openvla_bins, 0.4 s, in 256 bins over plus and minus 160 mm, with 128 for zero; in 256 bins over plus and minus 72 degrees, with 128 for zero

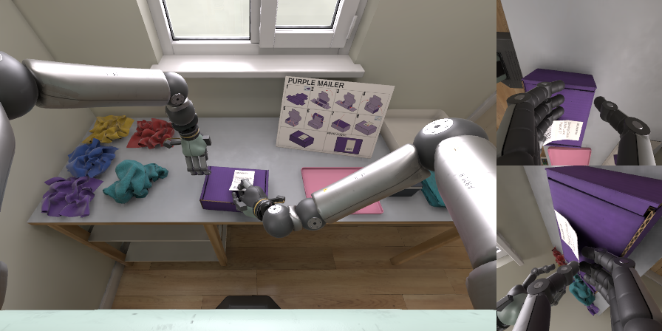R -24 84 712, -42 -21 88, 3 97 25, 0, tips 0 -8 145, 23 13 147, 0 6 145, -23 13 147. L -159 -5 752, 10 61 79, 4 -79 61, 45, tips 0 32 145, 23 -30 146, 0 -30 146, -23 -31 147. Base. Head 0 52. Camera 1480, 0 -61 -79

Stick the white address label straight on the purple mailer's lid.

127 129 127 128 127 126 0 128 128 128 128 128 128 128 128 128 128 128 128 175 125 137 122 126 133 91 128 128 128 128 128 128 128 128 128 128 128 128 128 128 128 128 128
